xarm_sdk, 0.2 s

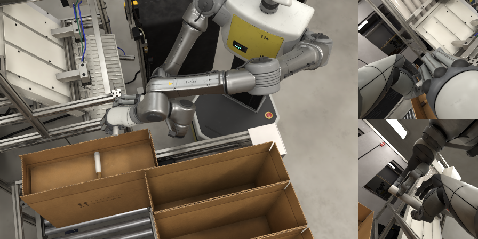R 668 -266 1143, 47 -79 -40, 20 -35 92, 42, tips 14 22 134, 24 80 136, 7 79 136, -12 80 131. L 722 -247 1147, 15 -16 -98, -46 86 -21, 16, tips 16 -32 134, 24 -65 135, 6 -65 135, -12 -63 131. Camera 1050 198 2368, -35 -20 -91, -52 85 1
right.set_servo_cartesian([668.2, -266.2, 1143.3, 113.7, -0.1, 30.5])
right.set_gripper_position(342)
right.move_thumb(13.8, 21.6, 134.1)
right.move_index(24.4, 79.9, 135.7)
right.move_middle(6.7, 79.2, 135.6)
right.move_ring(-11.6, 80.0, 131.4)
left.set_servo_cartesian([722.0, -247.4, 1147.2, -168.0, 3.0, -151.0])
left.set_gripper_position(134)
left.move_thumb(15.6, -32.5, 134.0)
left.move_index(24.5, -65.2, 135.2)
left.move_middle(6.2, -64.8, 135.2)
left.move_ring(-11.7, -62.8, 131.2)

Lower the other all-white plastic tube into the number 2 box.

right.set_servo_cartesian([667.4, -266.1, 1143.0, 113.6, -0.1, 30.5])
right.move_thumb(13.9, 21.4, 134.1)
right.move_index(24.4, 79.9, 135.6)
right.move_middle(6.7, 79.3, 135.6)
right.move_ring(-11.6, 80.1, 131.4)
left.set_servo_cartesian([728.8, -243.1, 1147.1, -168.0, 3.0, -151.0])
left.set_gripper_position(16)
left.move_thumb(17.3, -46.9, 130.4)
left.move_index(23.6, -58.2, 133.0)
left.move_middle(6.1, -61.5, 133.4)
left.move_ring(-11.6, -60.3, 130.3)
